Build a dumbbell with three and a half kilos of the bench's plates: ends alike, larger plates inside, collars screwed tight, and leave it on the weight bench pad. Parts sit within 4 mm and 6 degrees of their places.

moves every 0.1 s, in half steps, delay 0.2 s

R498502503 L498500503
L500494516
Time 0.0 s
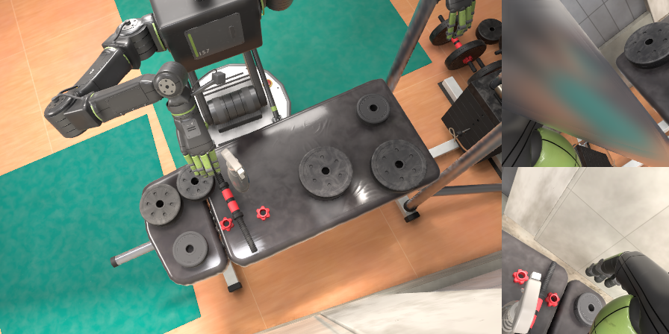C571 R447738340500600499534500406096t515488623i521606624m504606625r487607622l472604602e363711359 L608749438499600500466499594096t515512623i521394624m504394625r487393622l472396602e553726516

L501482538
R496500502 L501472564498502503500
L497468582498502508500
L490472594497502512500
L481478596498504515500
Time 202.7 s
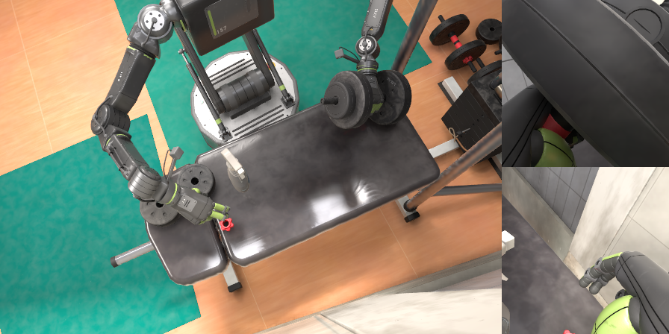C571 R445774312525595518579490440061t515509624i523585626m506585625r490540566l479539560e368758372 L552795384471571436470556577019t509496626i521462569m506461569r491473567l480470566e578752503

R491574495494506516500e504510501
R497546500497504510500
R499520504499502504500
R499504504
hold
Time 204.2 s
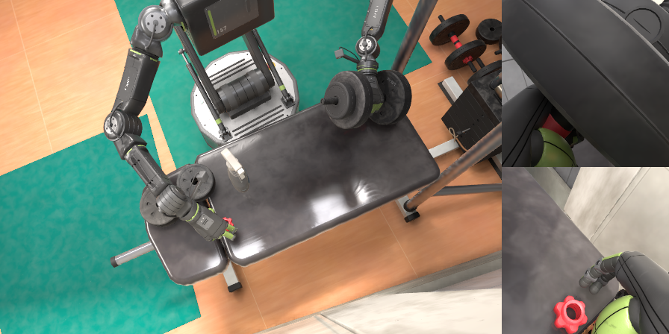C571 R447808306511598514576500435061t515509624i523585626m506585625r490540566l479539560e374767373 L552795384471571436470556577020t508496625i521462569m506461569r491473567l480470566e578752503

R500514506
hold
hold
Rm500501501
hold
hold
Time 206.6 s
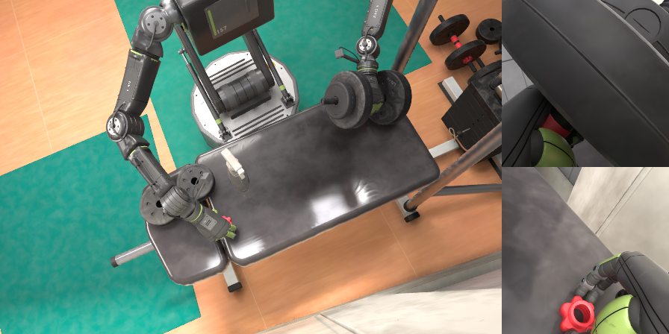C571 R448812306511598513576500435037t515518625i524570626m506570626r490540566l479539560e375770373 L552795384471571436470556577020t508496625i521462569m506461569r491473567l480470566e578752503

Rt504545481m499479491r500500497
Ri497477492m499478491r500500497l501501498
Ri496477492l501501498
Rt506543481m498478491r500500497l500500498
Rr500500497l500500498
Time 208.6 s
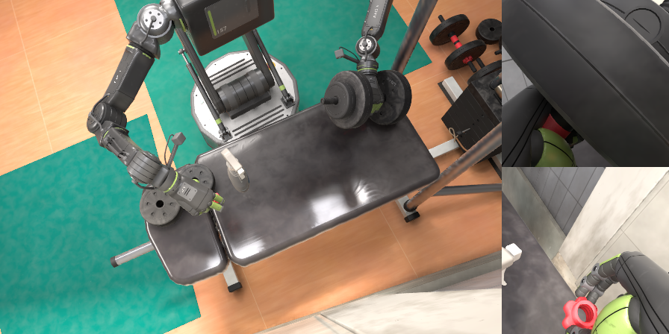C571 R446760315521598505582485445030t516523624i523568625m506567625r490543556l478542551e367753371 L552795384471571436470556577019t509496626i521462569m506461569r491473567l480470566e578752503

R522436573498488475500
R530454583499488473500
R539470587500486472500
R545488590502486473500e483518514
R549506588502486473500e483528517
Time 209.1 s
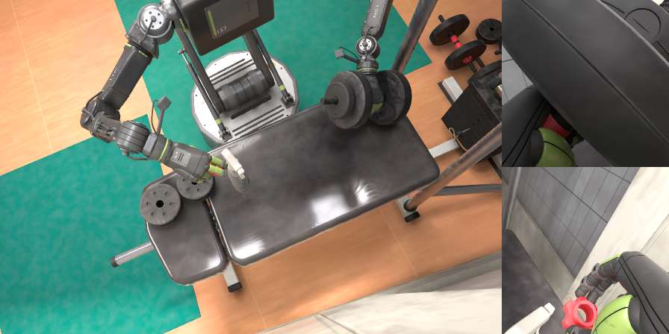C571 R453740333541591506582466454030t516523624i523568625m506567625r490543556l478542551e363752374 L552795384471571436470556577019t509496626i521462569m506461569r491473567l480470566e578752503

R551522585502486473500
R554532582503488474500
R557540579505488475500
R556546573505488475500
R557552569504488477500
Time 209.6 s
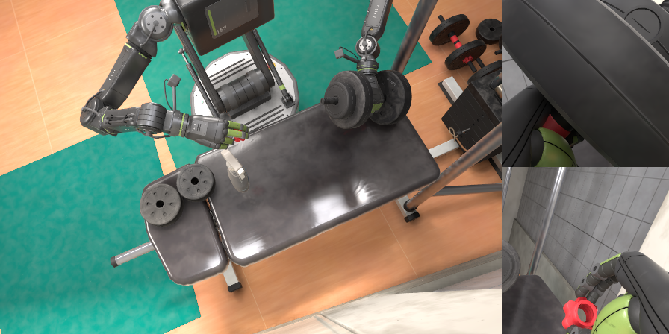C571 R467742356561578514576447463030t516523624i523568625m506567625r490543556l478542551e359760378 L552795384471571436470556577020t508496625i521462569m506461569r491473567l480470566e578752503

R560556566505488478500
R564558561505488478500
R566556552505486478500
R563546540507486480500
R556532523508488481500
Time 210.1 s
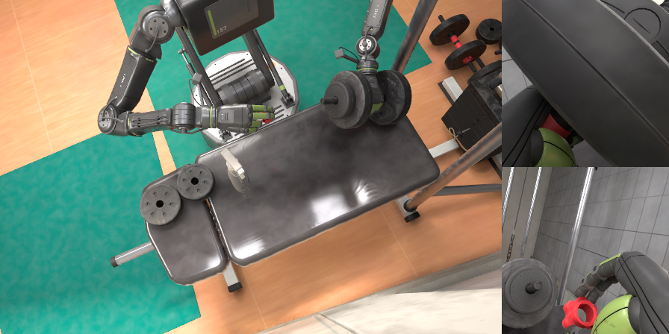C571 R484755374574562525567433468030t516523624i523568625m506567625r490543556l478542551e366777382 L552795384471571436470556577020t508497625i521462569m506461569r491473567l480470566e578752503

R538518511506492487500
R516506506502496494500
R502500504
hold
hold
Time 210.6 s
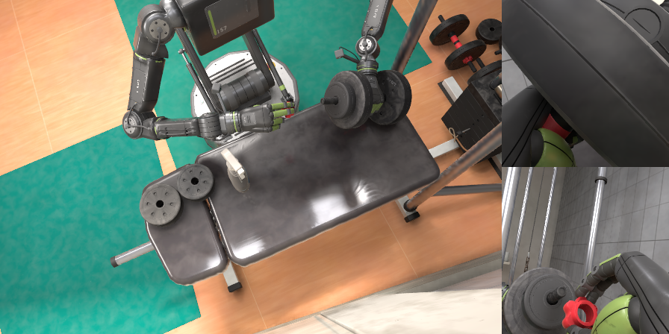C571 R497762380579550535560426470030t516523624i523568625m506567625r490543556l478542551e378790385 L552795384471571436470556577019t509496626i521462569m506461569r491473567l480470566e578752503

hold
hold
R497500503
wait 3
R516492503500500497500
R536482501501500496500
R551472501502500494500
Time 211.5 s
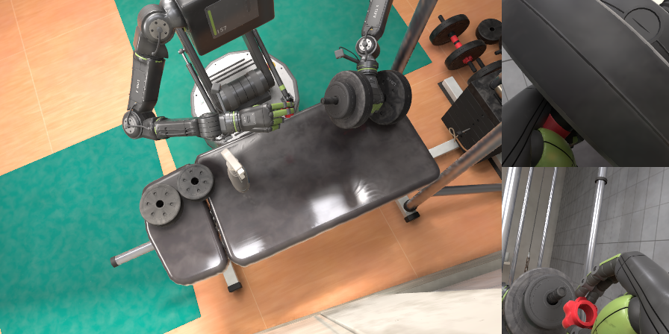C571 R497762380580549535560426470030t516523624i523568625m506567625r490543556l478542551e378790385 L552795384471571436470556577019t509496626i521462569m506461569r491473567l480470566e578752503

R556468502502498494500
R558468502502500494500
R558468502502500494500
R547472503502500494500
R534480503501500496500
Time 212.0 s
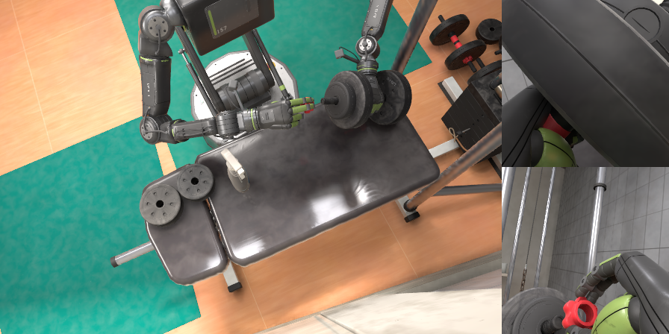C571 R512754379582544537556423468030t515523624i523568625m506567625r490543556l478542551e392790381 L552795384471571436470556577020t509496625i521462569m506461569r491473567l480470566e578752503

R519488503
hold
hold
hold
R495504509496500507500
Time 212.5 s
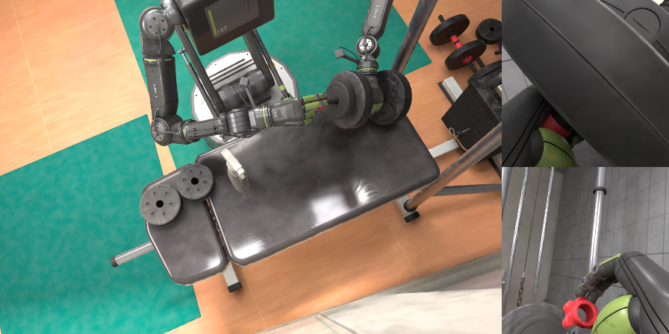C571 R519750379583542538554422468030t515523624i523568625m506567625r490543556l478542551e402788379 L552795384471571436470556577020t508497625i521462569m506461569r491473567l480470566e578752503

R493508512495500519500
R492508516492500525500
R490510518491500529500e500460472
R493512520491500529500e508458472
R500514518492500528500
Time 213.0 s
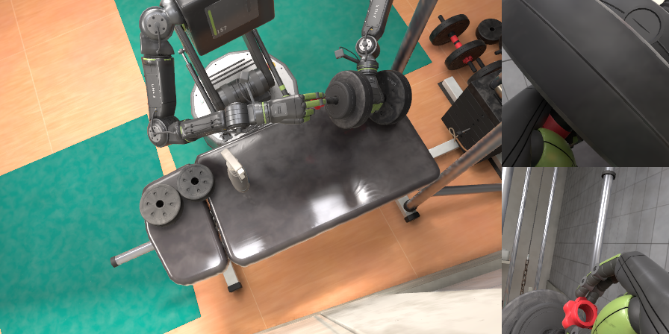C571 R517752381576555536565429471030t515523624i523568625m506567625r490543556l478542551e401785376 L552795384471571436470556577020t508496626i521462569m506461569r491473567l480470566e578752503

R511518517495500519500
R523520516496500507500
R524518512
R518512510
R508512506
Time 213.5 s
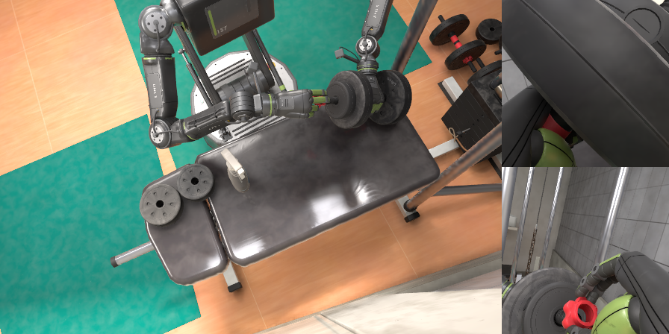C571 R520757385565569533576440474030t515523624i523568625m506567625r490543556l478542551e404779372 L552795384471571436470556577019t509496626i521462569m506461569r491473567l480470566e578752503

R499512504
R496518502
R497518503501500498500
R497512503505500488500
R496510505506498477500
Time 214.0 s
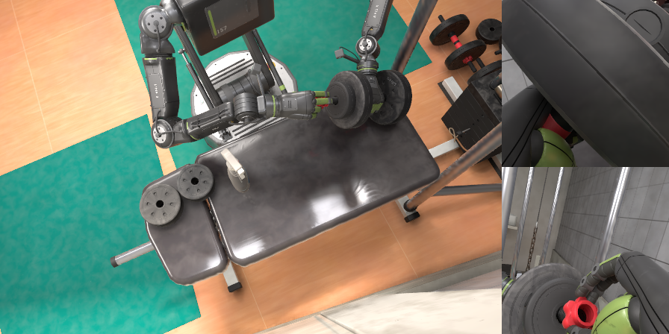C571 R522760385565568533576440474030t515523624i523568625m506567625r490543556l478542551e406780373 L552795384471571436470556577019t509496626i520462569m506461569r491473567l480470566e578752503

R496508505508498472500
R497508503509500471500
R497506503509500471500
R497506503510502472500
R497506503517508489500t504544480i498478492m499481492r499500500
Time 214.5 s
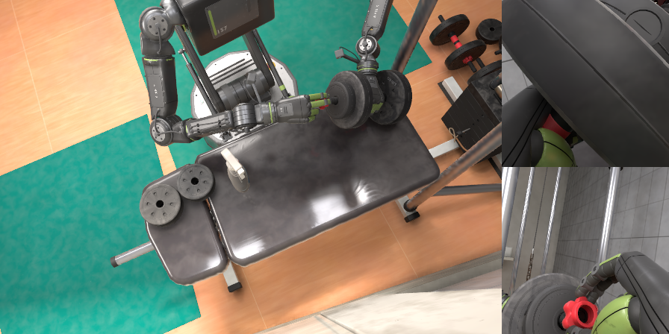C571 R522761385579550537561426470030t515522624i523568625m506567625r490543556l478542551e401788378 L552795384471571436470556577019t509496625i520462569m506461569r491473567l480470566e578752503

R500502506526514503500
R502500507530518507500
R500502506530520507500t506543481m498479491
R502504504531520510500
R503504503531520510500e543534554
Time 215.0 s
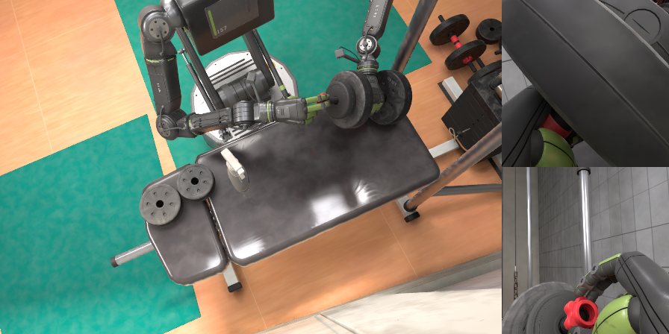C571 R522761385585538537552432449029t513524624i525568625m507568626r490543556l478542551e402798388 L552795384471571436470556577020t508496625i520462569m506461569r491473567l480470566e578752503

R503504503531518510500t506540482i497483494m502475489e536522541
R502504504531518510500e532514530
R502506504531520510500e530510523
R502504504529518509500e527504515
R502504504519510505500
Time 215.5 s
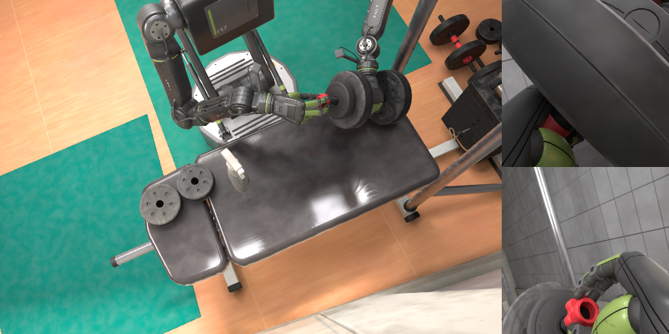C571 R522761385588536532546454424025t515526623i526563624m505569626r490543556l478542551e412807402 L552795384471571436470556577020t508497625i520462569m506461569r491473567l480470566e578752503

R502504504507504504500
hold
R502504504
hold
R497502503e496494486
R496500502e490492478
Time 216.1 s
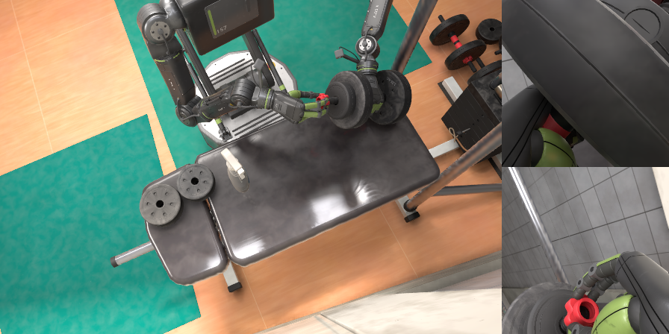C571 R522761384589535529542465416025t515526623i527563625m506569626r490543556l478542551e415808404 L552795384471571436470556577020t508497625i520462569m506461569r491473567l480470566e578752503

R494498500e488490477
R492496501e488490480
R492496501t505539482i494483493m500474487e492492485
hold
hold
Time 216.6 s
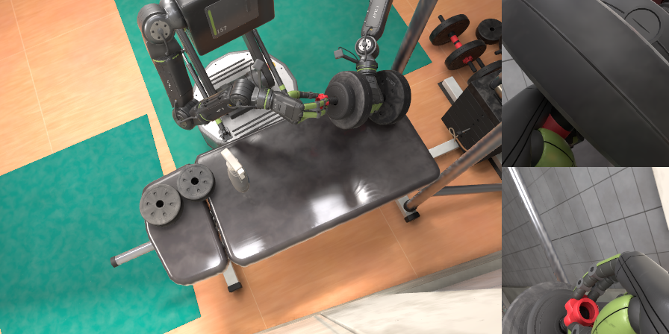C571 R521761384588536530542466416025t515526623i527563625m506570626r490543556l478542551e413807400 L552795384471572437470556577019t509496626i520462569m506461569r491473567l480470566e578752502

Rt509539483m497474489
hold
Rt509529489i496487495m497479492
Rt502510498i499495499m500493498
Rt498499500i501500500m501501500
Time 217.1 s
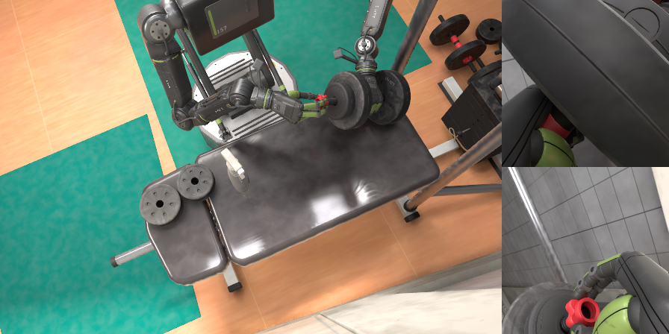C571 R521761384588536530542465416026t512527623i526564625m507572627r490543556l478542551e412806400 L551795384471572437469556577019t509495626i521462569m506461569r491473567l480470566e578752502

Rt497497500i500503500m502504500
Rt498496499i500505499m502506499
Rt500484500i500517500m502515499r500498504l501499504
Rt502472499i498530499m500525497r500499504l500499503
Rt503479501i497530499m498514499r500498507l501498505
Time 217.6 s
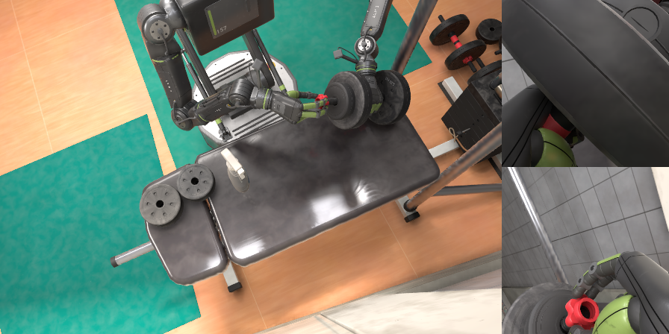C571 R520760384589535530542465416033t512523623i527567625m508576627r490543556l478542551e412806400 L551795384471572437469556577019t509496626i521462569m506461569r491473567l480470567e578752502

Rt503491500i496513499m498504499r500500504l500499503
Rt502501501i498498501r500500503
Rm499498500r500500502l501500502
Ri500496501r500500502l501500502
Rr500500502
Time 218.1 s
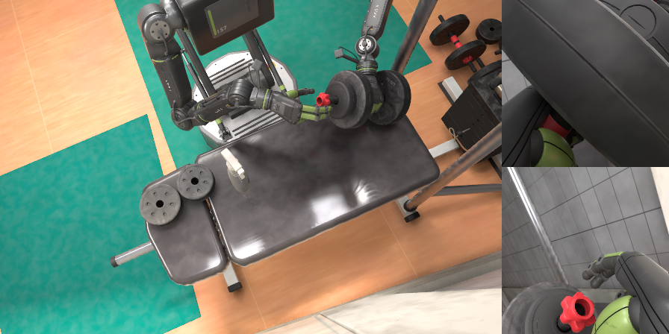C571 R520761384589536530542465416079t515500624i524596625m507593625r490541563l478539556e412806400 L552794384471571437469556577019t509496626i521462569m506461569r491473567l480470567e578752502

Rm500499500l500500502
Rr500499501
R500500503
R508494499497500510500e511478468
R517490496492502519500e520456439
R521488494492504522500e524442428
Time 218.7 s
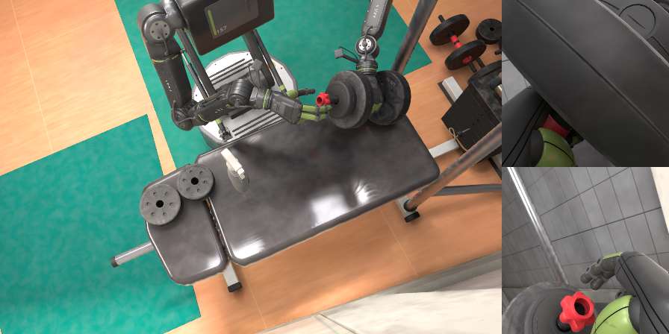C571 R520761384588536530542466416076t515501625i524592625m506592625r490540566l478539559e412806400 L552794384470571437469556577019t509495626i521462569m506461569r492473567l480470567e578752502

R519488493492502522500e523440436
R516486493494502513500e522454456
R516484493e519470474
R526472488e523458467
R533462476t500501500e526446462
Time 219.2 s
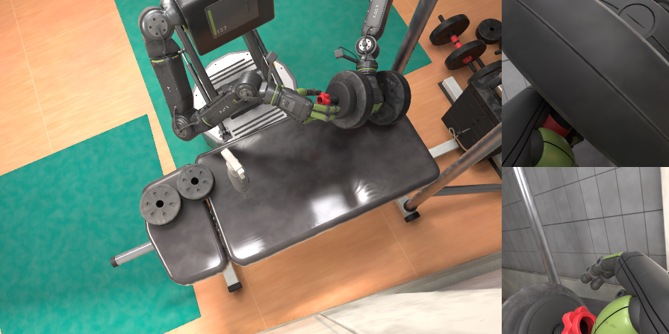C571 R526758381582552525546468417075t515501625i524592625m506592625r490540566l478539560e417794385 L552794384470571437469556577019t509496626i521462568m506461569r492473567l481470567e578752502

R528478458
R515504448t499503500
R495534454
R478550474t497502500
R468552507
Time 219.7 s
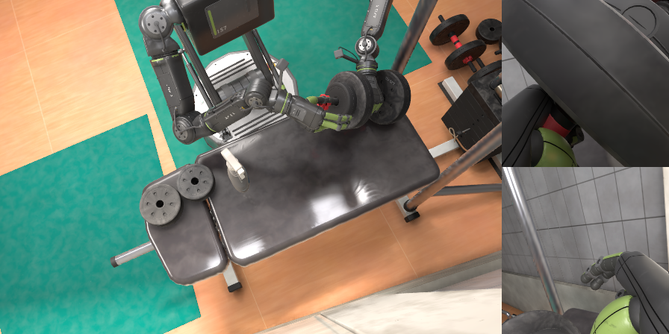C571 R532754371581552526546468417075t517502624i524592625m506592625r490540566l478539560e421785378 L552794384471572437469556577020t509496626i521462569m506461569r492473567l481470567e578751502

R467538540t498499500
R478510560t499498500
R495484561t500497500
R517462545t502497500
R531450519e551462477
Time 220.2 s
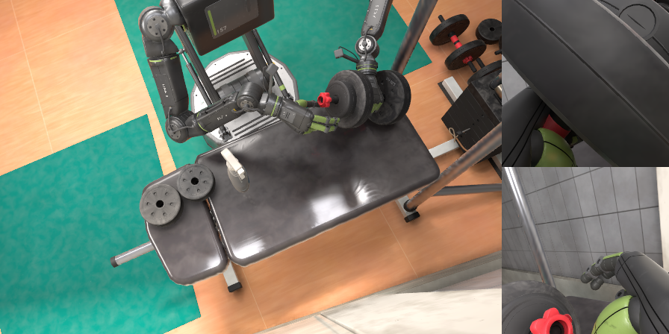C571 R525762377582552525546468417074t512503624i524592625m506592625r490540566l478539560e413793383 L552794384471571436469556577019t508496626i521462568m506461569r492473567l481470567e578752503

R535458483t503500500e535448464
R532476456t502502500e519454469
R514506446
R496532452t499503500
R478550476t498502500
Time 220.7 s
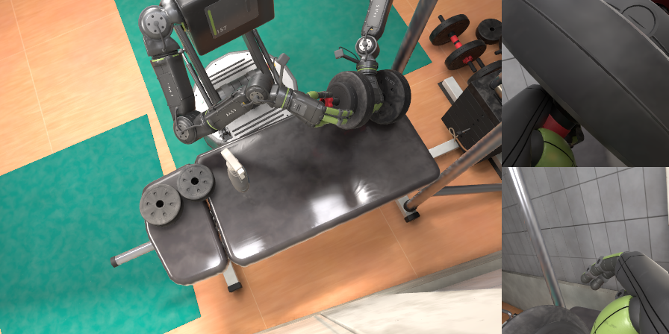C571 R533753374582552526546468417077t517500624i524592625m506592625r490540566l478539560e421785378 L552794384471572437469555577019t509495626i521462568m506461569r492473567l481470567e578751502

R466554506
R468536538t498498500
R478512560
R498484558t500497500
R513464547
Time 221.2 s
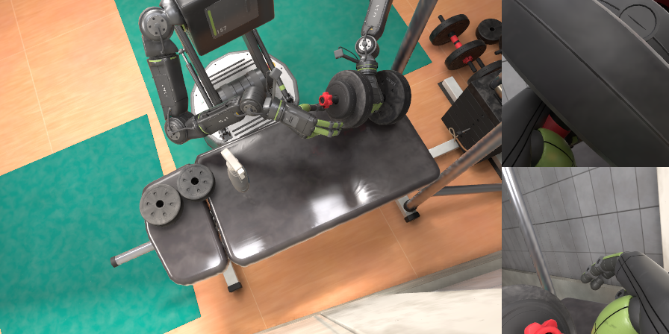C571 R527763374582552525546468417073t514504624i524592625m506592625r490540566l478539560e413790381 L552794384471572437470556577019t509496626i521462568m506461569r492473567l481470567e578752503

R510470537t502499500
R498492527
R483516511t502501500
R473530501t501501500
R480524496
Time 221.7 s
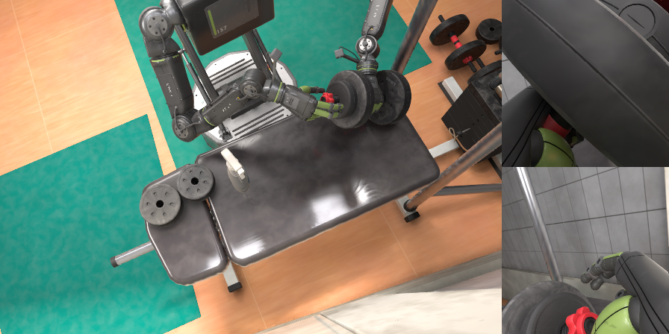C571 R527759384582552526546468417076t514501624i524592625m506592625r490540566l478539560e418792383 L552794384471572437469556577019t509496626i521462568m506461569r492473567l481470567e578751502

hold
hold
hold
hold
hold
hold
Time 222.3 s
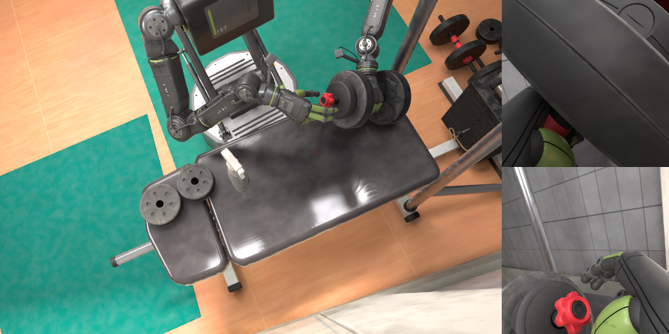C571 R524762383582552525546468417075t515502624i524592625m506592625r490540566l478539560e413794385 L552794384471572437469556577019t509496626i521462568m506461569r492473567l481470567e578751502

R502502504
hold
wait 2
R510492501500498503500
R521486497499498504500
R521484497499500504500
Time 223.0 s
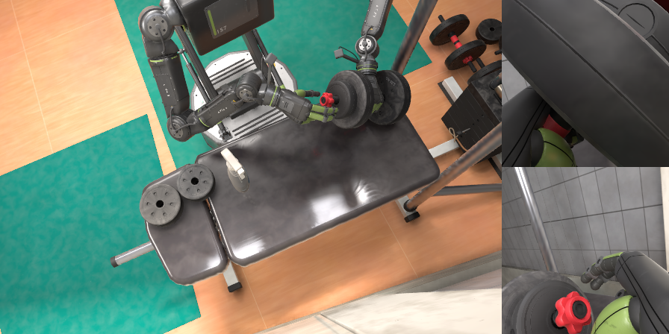C571 R525763383581552526546468417075t515502624i524592625m506592625r490540566l478539560e413794385 L552794384471572437469555577019t509495626i521462568m506461569r492473567l481470567e578751502

R518482494e523476482
R526468491e527462473
R535460483e530444465
R532474462e516450469
R519502446t499502500e495472481
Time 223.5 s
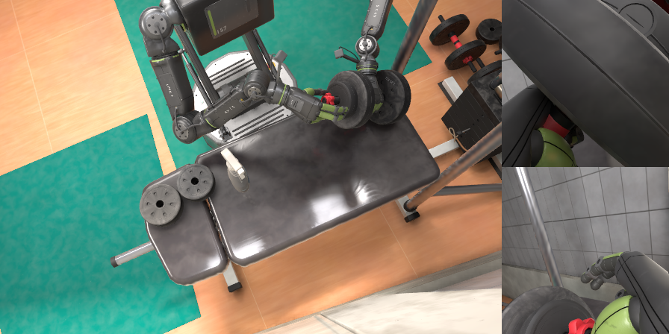C571 R531756380580554526548469418077t515500624i524592625m506592625r490540566l478539560e420788380 L552794384471572437469555577019t509496626i521462568m506461569r492473567l481470567e578751502

R496532452t498503500
R476550472
R467552509
R465538541t498498500
R480508561
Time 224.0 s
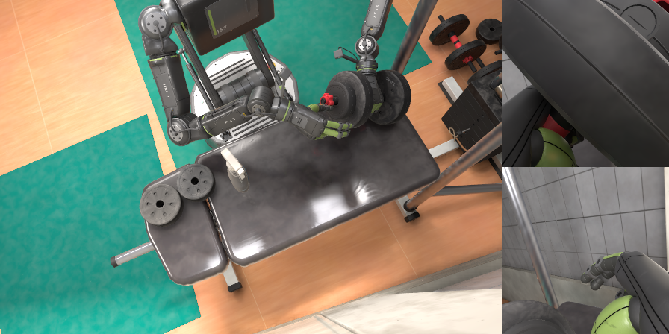C571 R532761370580554526548469417073t515504624i524592625m506592625r490540566l478539560e417783376 L552795384471572437470555577020t509496625i521462568m506461569r492473567l481470567e578751502

R500478562t501497500
R522456542t502498500
R535448511t504499500
R536464473t503501501
R528488448t502502501e511468478
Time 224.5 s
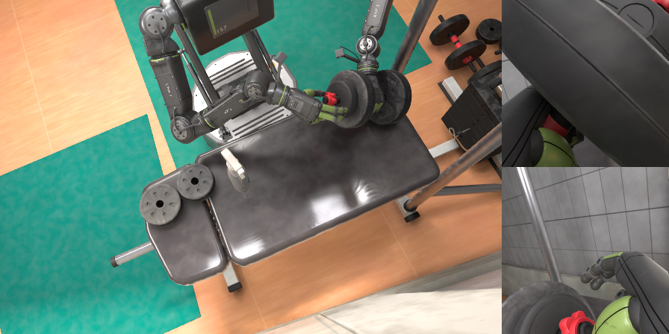C571 R531758382580554526548469418077t513500624i524592625m506592625r490540566l478539560e418788380 L552794384470572437469556577020t508496625i521462568m506461569r492473567l481470567e578752503

R507518445t500503501
R485544459t499503500
R471552491t498502500
R465546526t497500499
R475522555
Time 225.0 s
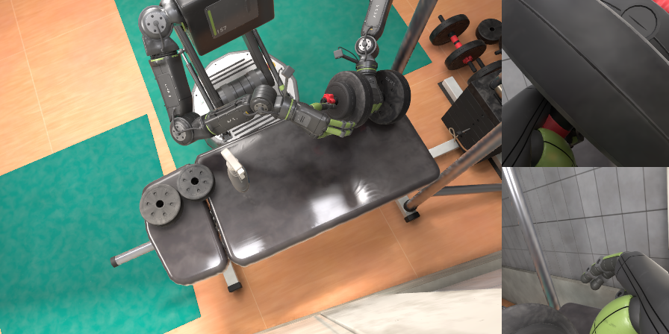C571 R534761370580554526547469417073t517504625i524592625m506592625r490540566l478539560e419783377 L552795384471572437470555578020t508496626i521462568m506461569r492473567l481470567e578751502

R489494566t500496499
R512466554t502496500
R528448529t504498500
R536452491
R533472460t503502500e526460478
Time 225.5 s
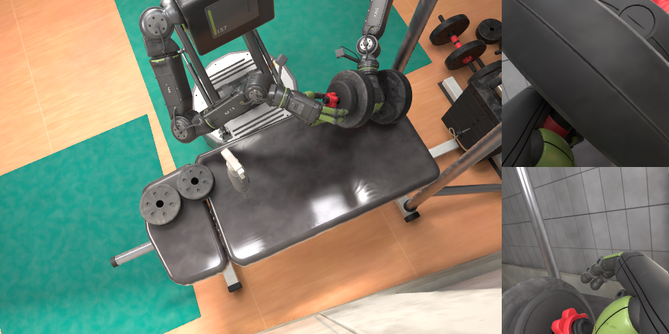C571 R532760382580554526548469418078t513499624i524592625m506592625r490540566l478539560e418790381 L553794384471572437469556577019t508495626i521462568m506461569r492473567l481470567e578752503

R518502444e498476480
R497530448t500502501e476498491
R475548474e461520503
R464552506t498501501e457532514
R467536543e470532520
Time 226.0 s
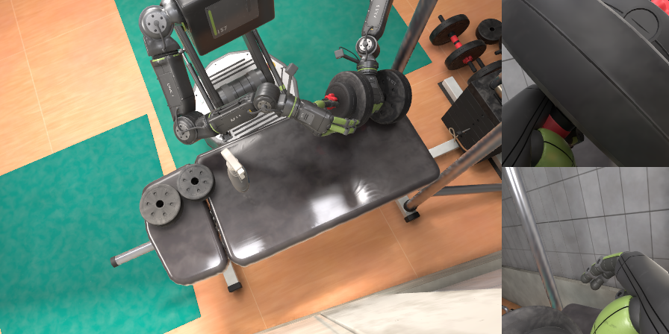C571 R536760371580554526548469418075t517502624i524592625m506592625r490540566l478539560e422783377 L552795384471572437470556577019t508496626i520462569m506461569r492473567l481470566e578751502

R477510564t499497499
R500476562t502495499
R521454544
R534448510t505500500
R537460474
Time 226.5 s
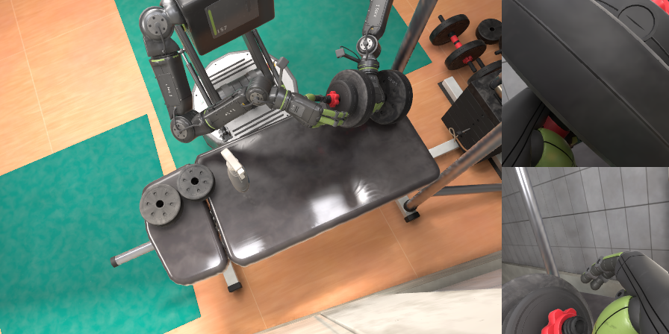C571 R532763382580554526548469418077t512499624i524592625m506592625r490540566l478539560e417790382 L553794384471571436469556577019t508496625i521462568m506461569r492473567l481470567e578752503

R525486451t502503500
R506516443
R484542460t499502500
R468554489t497501501e455524504
R464544527e461530512
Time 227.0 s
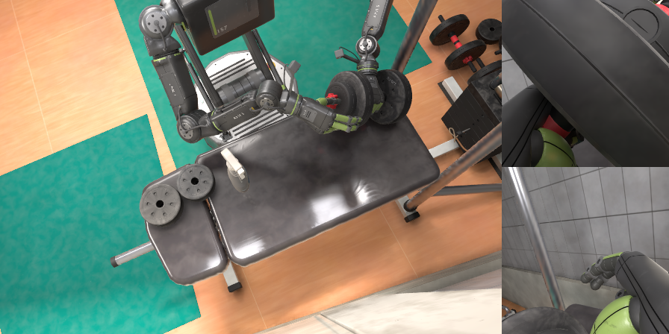C571 R538759372580554526548469418075t518502624i524592625m506592625r490540566l478539560e424784379 L552795384471572437470556577020t508497625i520462569m506461569r491473567l481470566e578752502

R471524554t497499500
R490492562t499496500
R506466558t502495500
R507470545t505497500
R496490530t505500500
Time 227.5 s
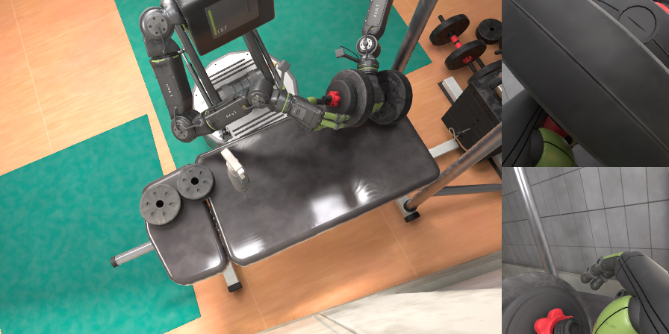C571 R533765380580554526548469418075t510502624i524592625m506592625r490540566l478539560e417791382 L553794384471571436470556577020t508497625i521462568m506461569r491473567l480470567e578752503

R481512513t504501500
R476522501t501501500
R484518497t499501500
hold
R497502503t499501500
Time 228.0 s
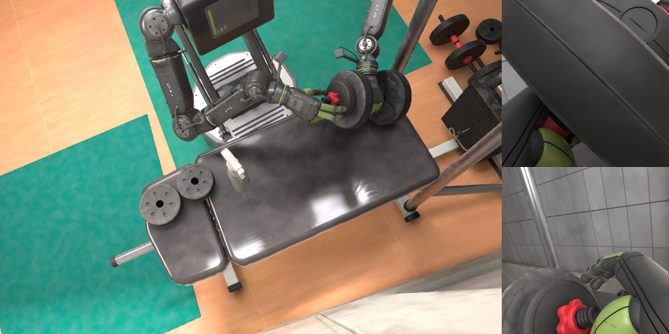C571 R530765385580554526547469417076t516501625i524592625m506592625r490540566l478539560e418793384 L552794384471572437470556577020t508496625i521462568m506461569r491473567l481470567e578752502

hold
hold
hold
R509496502498502499500
R517490501
R517486501
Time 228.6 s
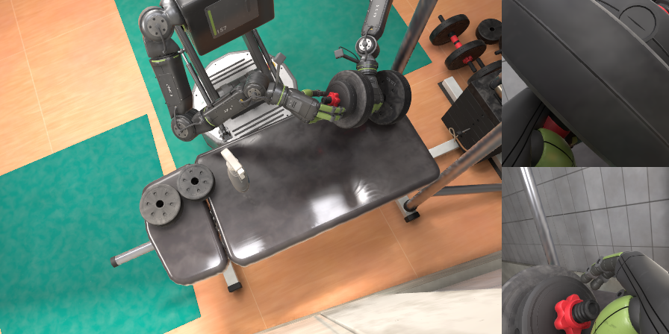C571 R530765385580554526547469418075t515502625i524592625m506592625r490540566l478539560e417793384 L552794384471572437469556577019t509496626i521462568m506461569r492473567l481470567e578752502

R515482497
R522472492
R530464489e535466483
R530470473e527466481
R523488457t500502500e511474483
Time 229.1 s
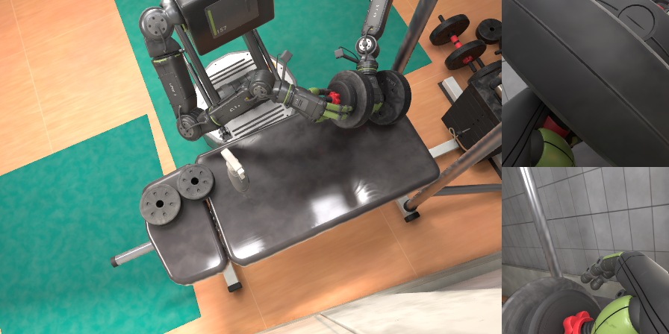C571 R535761383581554525547469417076t515501624i524592625m506592625r490540566l478539560e423790383 L552794384471572437469556577019t509496626i521462568m506461569r492473567l481470567e578752502

R507512451e492488488
R492532457t498502500e475502492
R480544478t497501500e466516500
R473548501e461526509
R471538528e469530516
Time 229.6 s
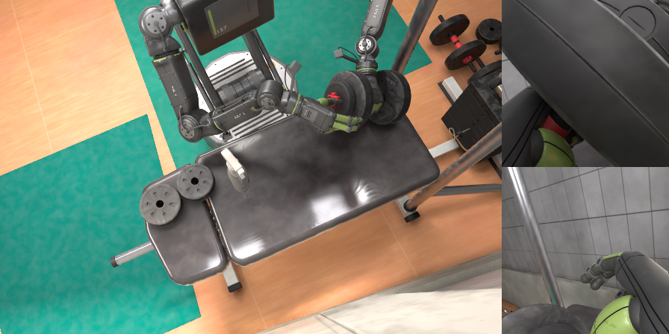C571 R539760372580554525547469417074t517503625i524592625m506592625r490540566l478539560e424786380 L552794384471572437469555577019t509496626i521462568m506461569r492473567l481470567e578751502

R474524546t499498500e479528519
R486500554e500516516
R499484551e518506510
R499488541t501498500e515506507
R493500533501500498500t504497500e502508507
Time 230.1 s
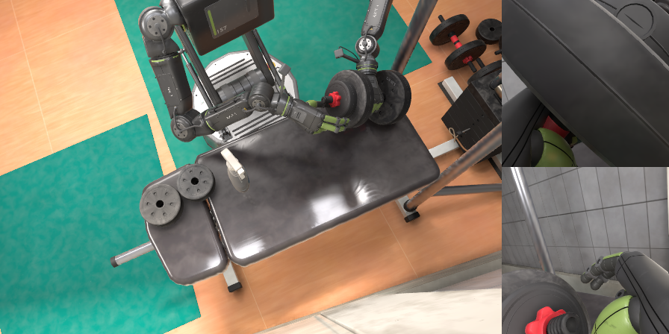C571 R532767379581554525547469417074t513503625i524592625m506592625r490540566l478539560e417793384 L552794384471572437469556577020t509496625i521462568m506461569r492473567l481470567e578752503

R489504522t505497500e495508506
R490504512t504498500
R493502505
Rt500501500
hold
